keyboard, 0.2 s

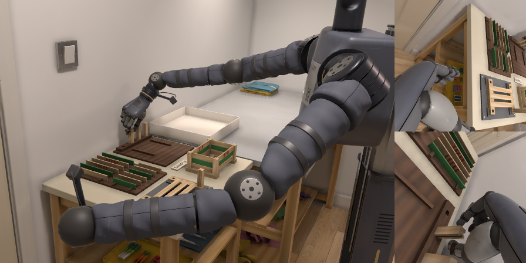R -238 538 1479, -30 94 17, -49 0 -87, 14, tips 15 27 124, 15 67 125, 6 44 74, -10 40 66, -21 39 59. L -163 497 812, 59 26 77, 77 -49 -42, 96, tips 15 12 123, 21 -106 124, 4 -106 125, -13 -107 122, -28 -104 102. Camera 609, 1 34 94, 100 -4 0

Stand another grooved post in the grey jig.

R> f4 w1
